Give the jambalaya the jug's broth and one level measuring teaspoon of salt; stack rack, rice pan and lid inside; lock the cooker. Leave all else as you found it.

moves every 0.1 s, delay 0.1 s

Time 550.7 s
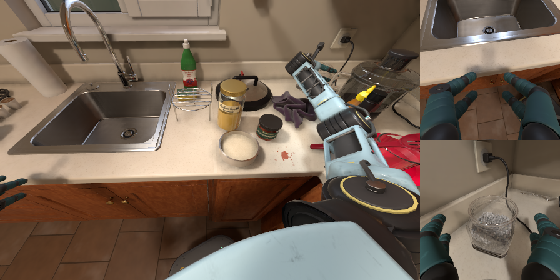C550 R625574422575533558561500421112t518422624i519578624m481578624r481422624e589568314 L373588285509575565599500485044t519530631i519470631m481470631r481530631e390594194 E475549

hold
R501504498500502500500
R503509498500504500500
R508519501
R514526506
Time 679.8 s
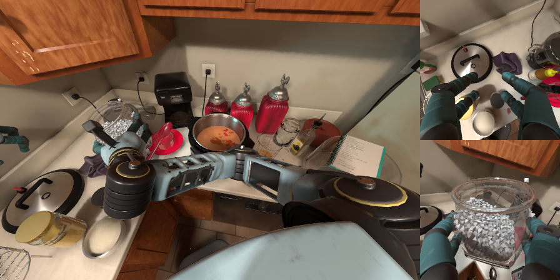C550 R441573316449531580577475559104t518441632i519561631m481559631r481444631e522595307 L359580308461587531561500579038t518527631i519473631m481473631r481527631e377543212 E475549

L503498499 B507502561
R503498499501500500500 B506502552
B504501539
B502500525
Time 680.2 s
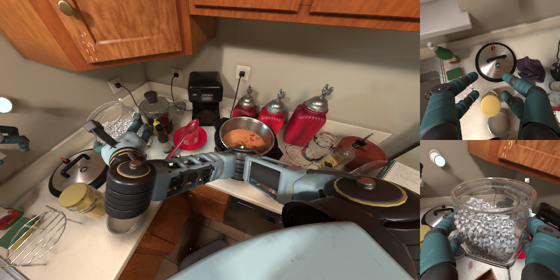C550 R441573316449531580576475559104t518441632i519561631m481559631r481444631e524595307 L359580308461587531561499579038t518527631i519473631m481473631r481527631e377543214 E475549

B501500511
B501500510
B503499521
B504499536
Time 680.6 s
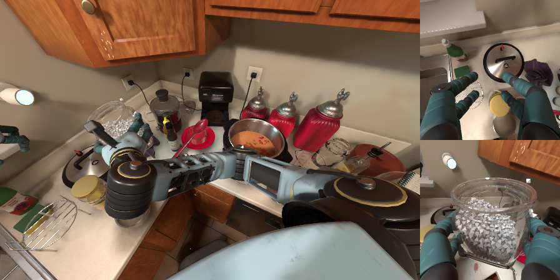C550 R441573316449531580577475559104t518442632i519561631m481559631r481444631e523595307 L359580308460586531561500579038t518527631i519473631m481473631r481527631e377543214 E475549

B506499549
B507499559
B508498567
B508498570
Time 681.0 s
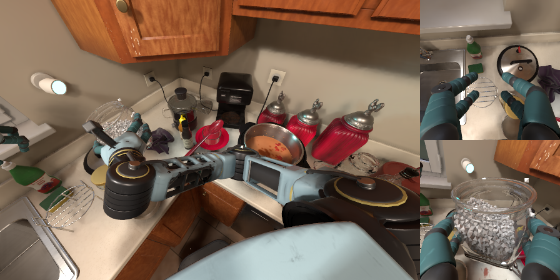C550 R440573316449531580576474559104t518442632i519561631m481559631r481444631e522595307 L359580308460587531561500579038t518527631i519473631m481473631r481527631e377543212 E475549

B508498570
B507498565
B506499558
B505499547
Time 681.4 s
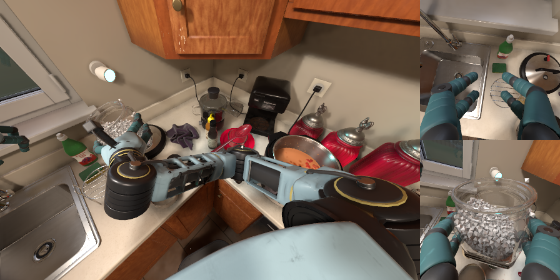C550 R441573316449531580576474559104t518441632i519561631m481559631r481444631e525595306 L359580308460586531561499579038t518527631i519473631m481473631r481527631e377543215 E475549

B504499534
R503497499 B502499519
B501500509
B501499513
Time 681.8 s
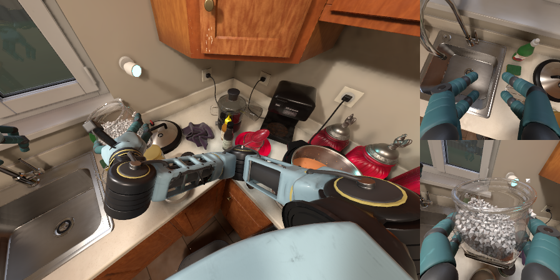C550 R441573316449531580576474559104t518441632i519561631m481559631r481444631e525595306 L360580308461587531561499579038t518527631i519473631m481473631r481527631e378543215 E475549

B502498527
B504496542
B505496554
B506495563
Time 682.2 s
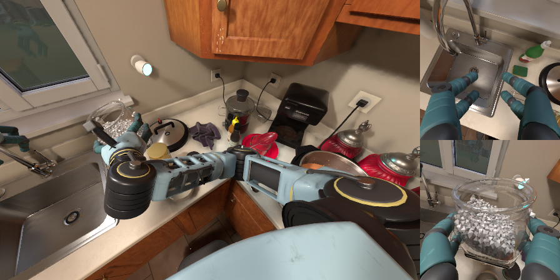C550 R440573316449531580576474559104t518442632i519561631m481559631r481444631e522595307 L359580308460586531561500579038t518527631i519473631m481473631r481527631e377543212 E475549

B506495568
B506495570
B506495567
B506495561
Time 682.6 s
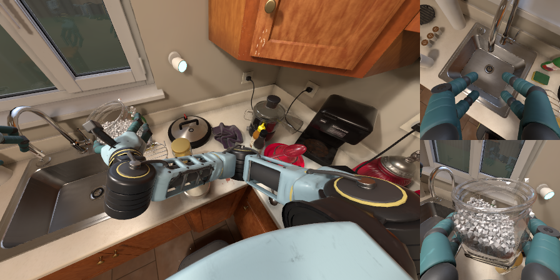C550 R441573316449531580576474559104t518441632i519561631m481559631r481444631e523595307 L359580308460587531561499579038t518527631i519473631m481473631r481527631e377543212 E475549

B505496552
B504497540
B502498525
B501499511
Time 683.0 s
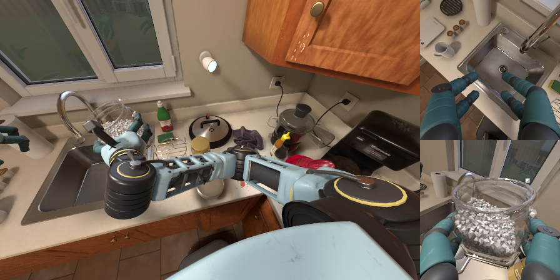C550 R441573316449531580576474559104t518441632i519561631m481559631r481444631e524595306 L359580308461587531561499579038t518527631i519473631m481473631r481527631e377543214 E475549

hold
hold
hold
hold
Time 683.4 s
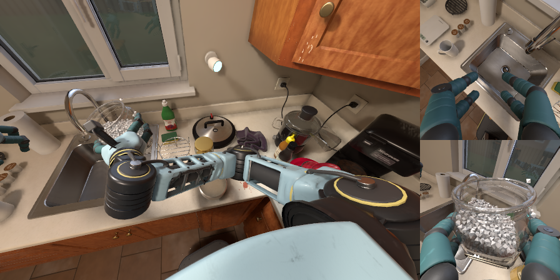C550 R441573316449531580576474559104t518441632i519561631m481559631r481444631e525595306 L359580308460586531561500579038t518527631i519473631m481473631r481527631e377543215 E475549

hold
hold
hold
hold
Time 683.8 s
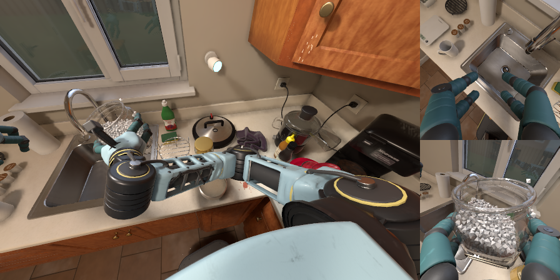C550 R441573316449531580576474559104t518441632i519561631m481559631r481444631e525595306 L359580308460587531561499579038t518527631i519473631m481473631r481527631e377543215 E475549

R503499499 L503500499
R502503498e499505500 L502504499e500506502
R502510498e499512500 L502511499e500512502
R502517498e498519500 L502518498e500520502
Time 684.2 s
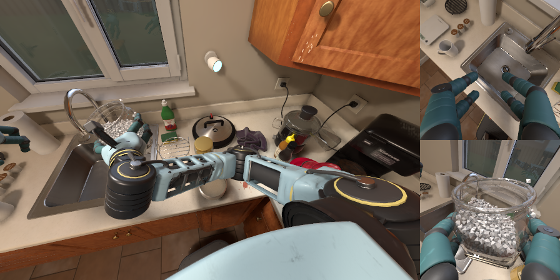C550 R440573316449531580576474559104t518441632i519561631m481559631r481444631e525595306 L359580308460586531561500579038t518527631i519473631m481473631r481527631e377543215 E475549

R502523499e500524500 L502524498e500525502
R503528499e502527500 L502530499e500528501
R503528499e502527500 L502530499e500528502
R503526498e500526500 L502527499e500526502
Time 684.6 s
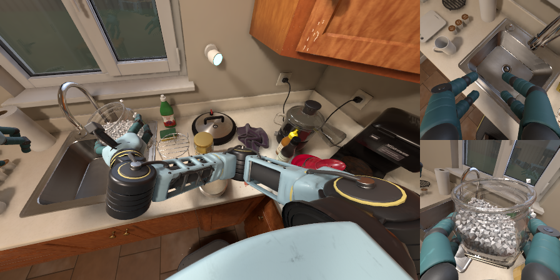C550 R441574316449531580576474559104t518441632i519561631m481559631r481444631e525594306 L359582308460587531561500579038t518527631i519473631m481473631r481527631e377542215 E475549

R502523498e499525500 L502524499e500526502
R502523498e499525500 L502524498e500525502
R502523498e499525500 L502524498e500526502
R503523498e499525500 L502524499e500526502
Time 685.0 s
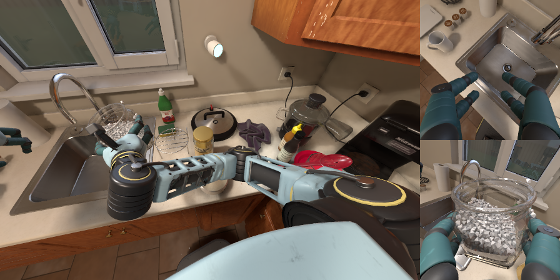C550 R440575316449531580576474559104t518441632i519561631m481559631r481444631e525596306 L359582308460586531561500579038t518527631i519473631m481473631r481527631e377543215 E475549

R503522499e499525500 L502524499e500526502
R503522499e499524500 L502524499e500526502
R502521499e499524501 L502523499e500525502
R502523498e499524500 L502524499e500525502
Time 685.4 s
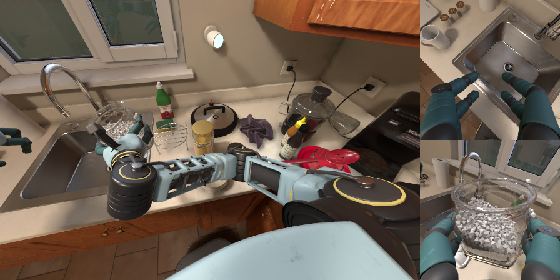C550 R441575316449531580576474559104t518441632i519561631m481559631r481444631e525596306 L359582308460586531561500579038t518527631i519473631m481473631r481527631e377544215 E475549

R502522498e499524500 L502523499e500525502
R502522498e499524500 L502523498e500525502
R502520499e498523501 L502522498e500524502
R502517499e496522501 L502518499e501524502
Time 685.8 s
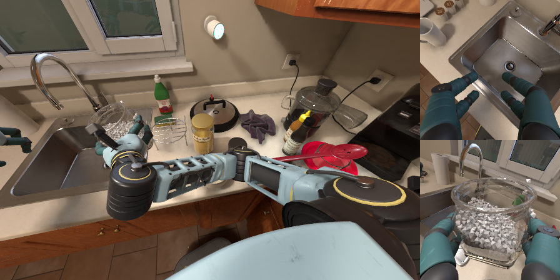C550 R440574316449531580576474559104t518441632i519561631m481559631r481444631e525596306 L359582308460587531561500579038t518527631i519473631m481473631r481527631e377543215 E475549

R502511499e497517501 L502512499e500518503
Re498509501
hold
hold
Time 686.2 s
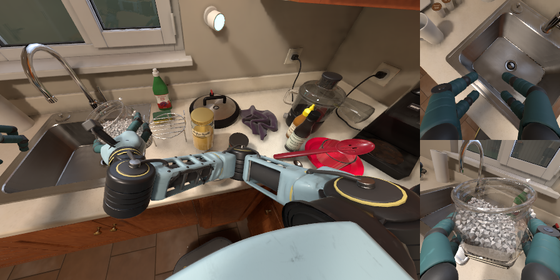C550 R440572316449531580576474559104t518441632i519561631m481559631r481444631e524595306 L359580308460586531561499579038t518527631i519473631m481473631r481527631e377543215 E475549

R503498498
hold
hold
hold
R507496502501502500500
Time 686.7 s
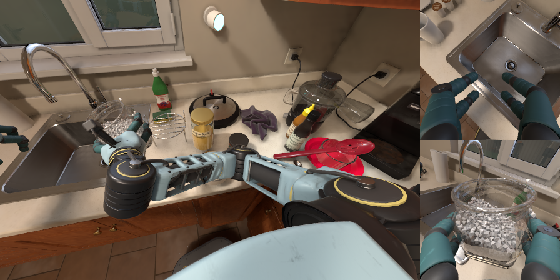C550 R441573316449531580576474559104t518441632i519561631m481559631r481444631e524595306 L359580308460586531561500579038t518527631i519473631m481473631r481527631e377543215 E475549

R513494508500503501500
R524490517500507501500
R534487526500510502500e517498510
R542485532500512501500e521496512
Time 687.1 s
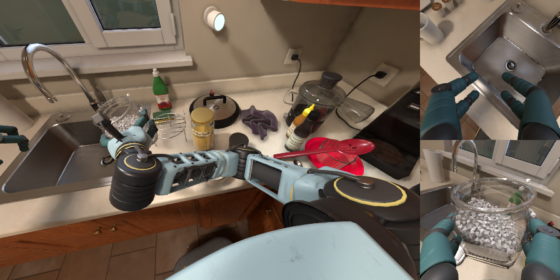C550 R447571322454532583581475554104t518441632i519561631m481559631r481444631e528595308 L359580308460586531561499579038t518527631i519473631m481473631r481527631e377543215 E475549

R546483535500513502500e523495513
R547483536500514502500e523495512
R547482536501515502500e523495512
R547482536501515501500e523495511
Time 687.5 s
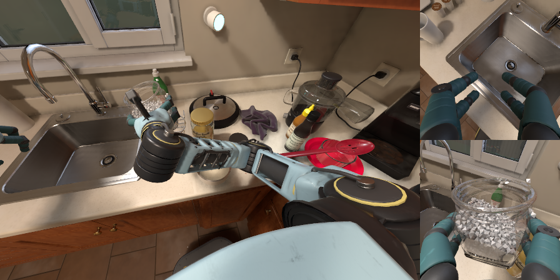C550 R463566335467532589588478541104t518442632i519561631m481559631r481444631e536594312 L359580308460586531561500579038t518527631i519473631m481473631r481527631e377543215 E475549

R547483536501514501500e524494510
R547484536501514502500e526495509
R548486536501515502500e527495508
R548488536500515502500e527495507
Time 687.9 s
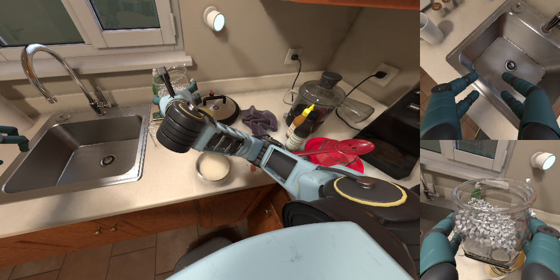C550 R479561348482531593594479525104t518442632i519561631m481559631r481444631e545592315 L359580308460586531561500579038t518527631i519473631m481473631r481527631e377543215 E475549

R548490536500515501500e528496505
R548492537501514501500e528497503
R548493537501514501500e529497502
R548496537501515502500e528497500
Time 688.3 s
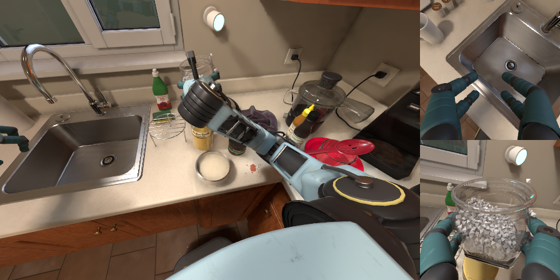C550 R496559362497532595598481509104t518442632i519561631m481559631r481444631e555591316 L359580308460586531561500579038t518527631i519473631m481473631r481527631e376543215 E475549

R548498537501515502500e527497499
R548500536501515502500e526498498
R548502536501514501500e525498497
R548504536501514501500e523498496
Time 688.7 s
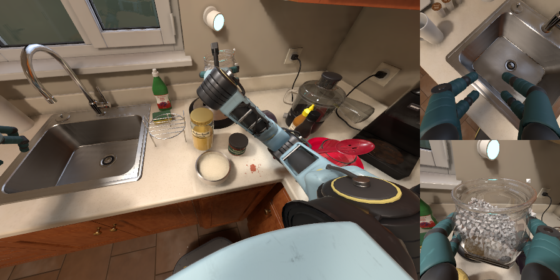C550 R513560375513532594598483492104t518442632i519561631m481559631r481444631e564590315 L359580308460586531561500579038t518527631i519473631m481473631r481527631e376543215 E475549

R548506536502514501500e521498495
R547509536502514501500e519498495 L501499498
R546510536502514501500e516498496
R546512535501514501500e514498497
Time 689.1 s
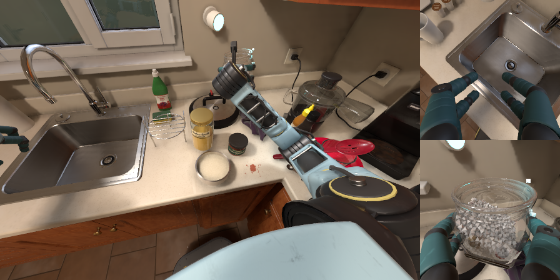C550 R530564389528532591596485476104t518442632i519561631m481559631r481444631e571590313 L359580308460586531561500579038t518527631i519473631m481473631r481527631e376543215 E475549

R546513535502513501500e511497498
R546515535502513501500e509498498
R546516534502513502500e506498499
R545517534502512502500e504497500
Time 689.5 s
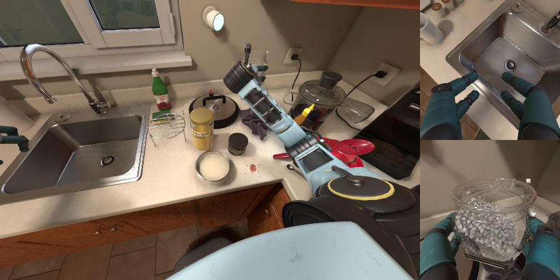C550 R546570402542532585591487460104t518442632i519561631m481559631r481444631e575589312 L359580308460586531561500579038t518527631i519473631m481473631r481527631e376543214 E475549

R545518534502511502500
R544520533502510501500
R544523532502510502500
R543526531503509502500
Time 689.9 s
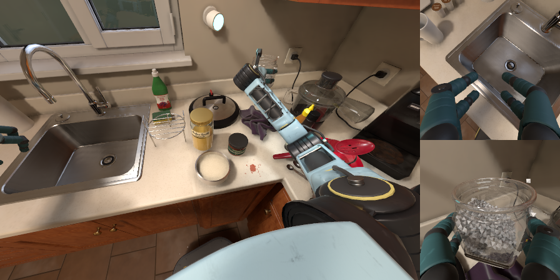C550 R560577413551532580586490450104t518442632i519561631m481559631r481444631e575589312 L359580308460586531561500579038t518527631i519473631m481473631r481527631e376543214 E475549

R542529530503508502500e495496505
R539533528503506502500e495495505
R538536527504504503500
R536538525504503503500
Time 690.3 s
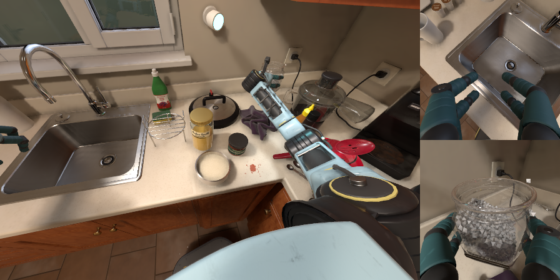C550 R577591426557532576581495441104t518442632i519561631m481559631r481444631e573587314 L359580308460586531561500579038t518527631i519473631m481473631r481527631e376543214 E475549

R533539523504502503500
R525540517503501503500
R517540510502501502500
R508534503
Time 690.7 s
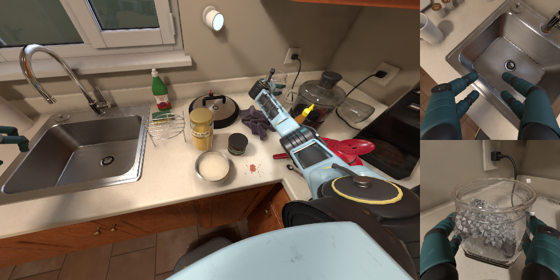C550 R588606434558532575579500439104t518442632i519562631m481559631r481444631e568586316 L359580308460586531561500579038t518527631i519473631m481473631r481527631e376543214 E475549

R502524499
R499514497
R498506497
R498501497
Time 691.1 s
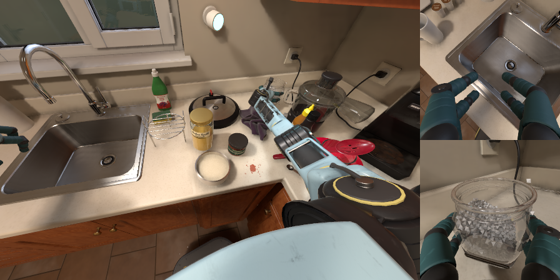C550 R589614435558531575579500439104t518442632i519562631m481559631r481444631e565586317 L359580308460586531561500579038t518527631i519473631m481473631r481527631e376543214 E475549

R499500497
hold
hold
hold
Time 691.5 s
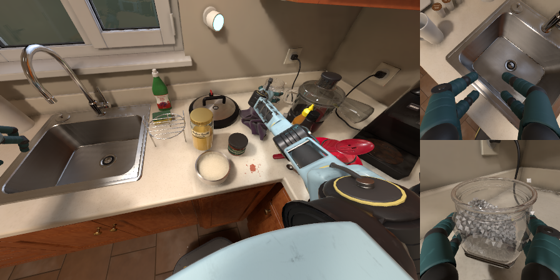C550 R589614435558531575579500439104t518442632i519562631m481559631r481444631e565586318 L359580308460586531561500579038t518527631i519473631m481473631r481527631e376543215 E475549

R500497498501500500500
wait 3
R500497497
hold
hold
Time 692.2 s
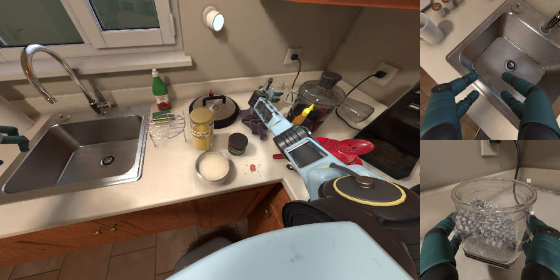C550 R589614435558530575579500439104t518442632i519562631m481559631r481444631e565586317 L359580308460586531561500579038t518527631i519473631m481473631r481527631e376543215 E475549

hold
R500498498t500524503i500454499m500455498r500543497
Rt500510502i500478503m500479502r500520502
R500498498500500500500t500499500i500501500m500501500r500499500
Rt500497500i500502500m500502500r500497500
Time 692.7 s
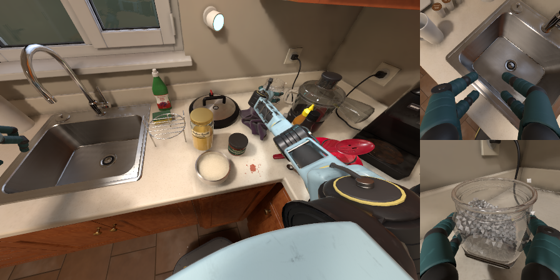C550 R589614435558530575579500439105t518442632i519563630m481560631r481445631e565586318 L359580308460586531561500579038t518527631i519473631m481473631r481527631e376543215 E475549

R500498497t500495500i500504501m500504501r500495500
Rt500486495i500511496m500512496r500482495
Rt500479489i500517491m500517492r500478492
Rt500481489i500511493m500513493r500483493
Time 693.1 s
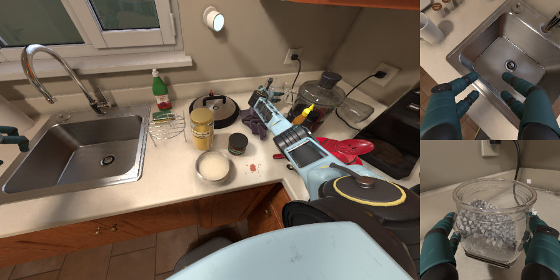C550 R589613435558530575579500439112t518432630i519570629m481568630r481434629e565586318 L359580308460586531561500579038t518527631i519473631m481473631r481527631e376543215 E475549

Rt500493495
Rt500501500i500500499r500498498
hold
hold
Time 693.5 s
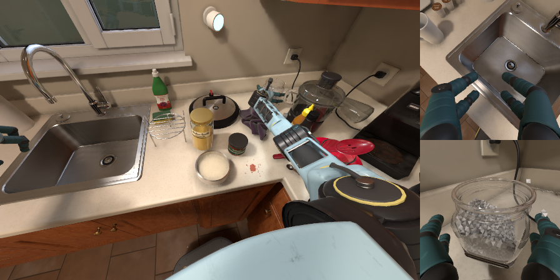C550 R589613435558531575579500439112t518421623i519578623m481578624r481422624e565586318 L359580308460586531561500579038t518527631i519473631m481473631r481527631e376543215 E475549

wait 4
R499499498
R499499498499500501500
hold
hold
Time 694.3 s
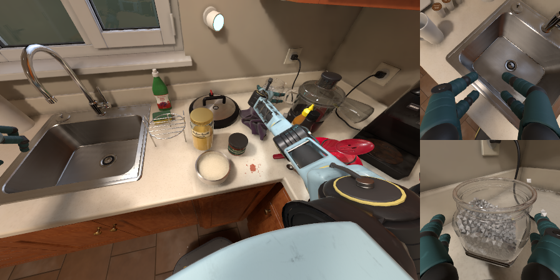C550 R588613435558531575579500439112t518421623i519578623m481578624r481422623e565586318 L359580308460586531561500579038t518527631i519473631m481473631r481527631e376543215 E475549

hold
R497495495 L500498499
R493489491 L500496500499501499500
R485478484500499500500 L499493500499502498500
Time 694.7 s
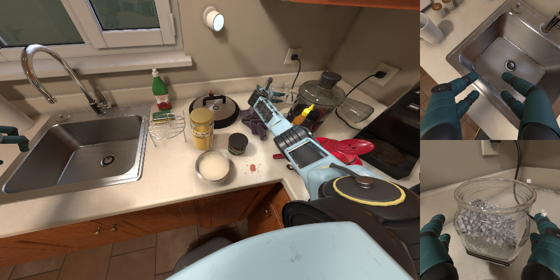C550 R587612434558532575579500439112t518421623i519578623m481578624r481422623e566587317 L359579308461587531561500579038t518527631i519473631m481473631r481527631e376543215 E475549

R475469478498498501500 L499490501498504498500
R464467474496495503500 L498488501498504497500
R456471473493492505500 L498487501498505497500
R450477473491489506500e506505494 L498486501498505497500
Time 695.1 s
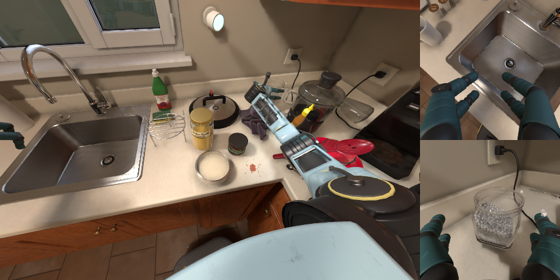C550 R575602426553537577582500443112t518421623i519578623m481578624r481422623e572592312 L358576309465589530565500576038t518527631i519473631m481473631r481527631e376542217 E475549

R448481474489488506500e501502498 L498486502498505497500
R447484474488488506500e496501501 L497486502497504497500
R447486475488488506500e491500504 L498487502497504497500
R448487476488488506500 L498487502497504497500
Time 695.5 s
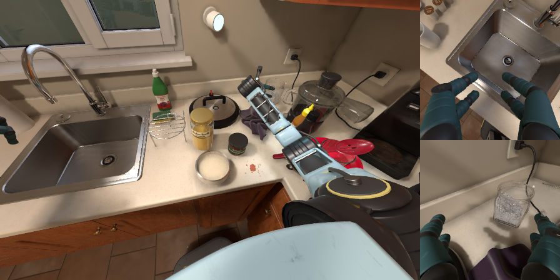C550 R557596418538550577590500456112t518421623i519578623m481578624r481422623e572592312 L357571310470591529569500572038t518527631i519473631m481473631r481527631e377540220 E475549

R452488478488488505500 L499488502498504498500
R463491482490491504500 L499490501498503498500
R474493488493494503500 L499493500499502499500
R486496493
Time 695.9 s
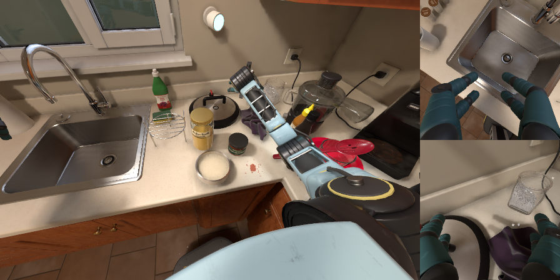C550 R542593411527561575594499466112t518421623i519578623m481578624r481422623e568592313 L357568311474593527572500569038t518527631i519473631m481473631r481527631e378538222 E475549

hold
hold
hold
R501499499500499500500
hold
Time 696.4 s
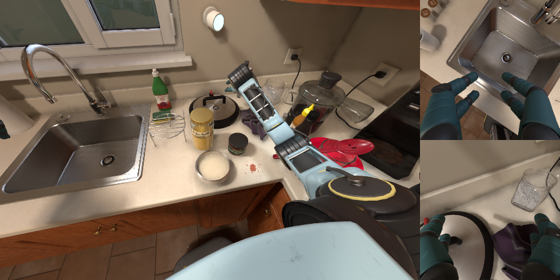C550 R541593411526562574595500468112t518421623i519578623m481578624r481422623e567592314 L357568311474593528572500569038t518527631i519473631m481473631r481527631e378538222 E475549

L500499499
hold
L500500499
L500500499
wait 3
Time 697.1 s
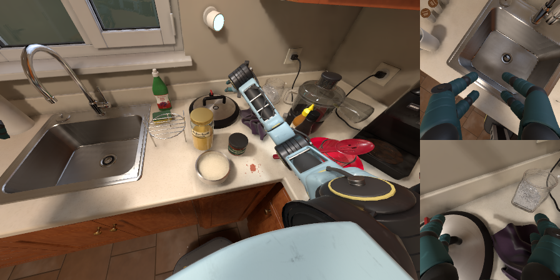C550 R541593411525562574595500468112t518421623i519578623m481578624r481422623e567592314 L356568311474593528572499569038t518527631i519473631m481473631r481527631e378538222 E475549

R500498499 L501497499
R500492499e499491501 L501492499e501492502
R500484499e500483501 L501484499e501483502
R501476499e499476501 L501476499e501477502
R501469499e498473502 L501469498e501473503
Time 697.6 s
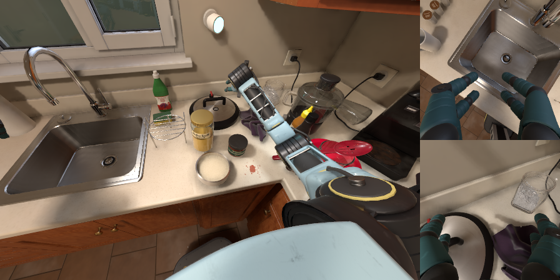C550 R541593411525562574595499468112t518421623i519578623m481578624r481422623e567592314 L356567311474593528572499569038t518527631i519473631m481473631r481527631e378538222 E475549

R501470499e498473502 L501470498e501473503
R501473499e498474501 L501473499e501475503
R501474499e499474501 L501475499e500475503
R501474499e498474501 L501474499e501475503
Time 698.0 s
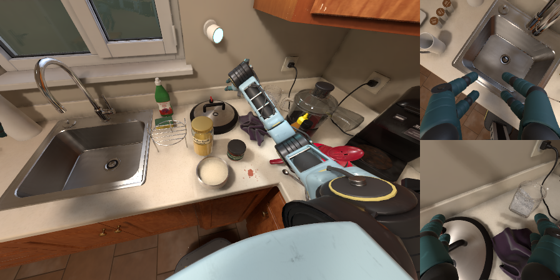C550 R541591411525562574595500468112t518421623i519578623m481578624r481422623e567591314 L356566311474593528572499569038t518527631i519473631m481473631r481527631e378538223 E475549

R501475499e499475501 L501475499e500475502
R501475499e498475501 L501475499e500476502
R501475499e498475501 L501475499e500475502
R501478499e499476500 L501478499e500476502
